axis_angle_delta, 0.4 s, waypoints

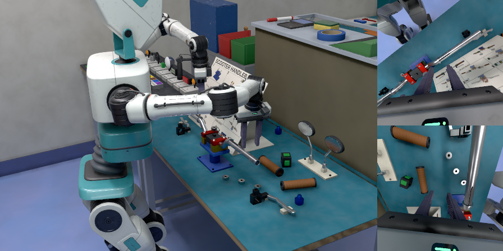R 511 -72 135, 0 17 -99, -100 -6 -1, 43. L 377 174 224, 3 3 -100, 20 98 3, 43. Base. Camera 40 -1574 930, 14 90 -41, 98 -17 -5

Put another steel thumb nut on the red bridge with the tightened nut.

right position: 0.7 -3.3 -1.1; rotation: 0.05 0.01 1.00 31.9
left position: -0.5 -9.3 -2.3; rotation: -0.20 -0.46 0.86 7.1
